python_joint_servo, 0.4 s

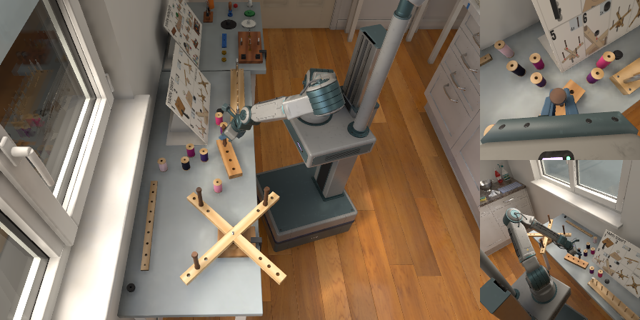R joints -68 54 -64 140 116 16 132, 462 -20 886, 41 -41 -82, -70 -71 1, 15. Torso joints 539. Base. Camera 701 989 2065, -18 -58 -79, -96 29 0
arm.servo_j([-1.184, 0.935, -1.122, 2.451, 2.031, 0.274, 2.313])
arm.gripper.move(0.015)
torso.move(0.539)
base.move(0.000, 0.000, 0.000)

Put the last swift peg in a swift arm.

arm.servo_j([-1.390, 0.940, -1.218, 2.470, 2.065, 0.388, 2.126])
arm.gripper.move(0.000)
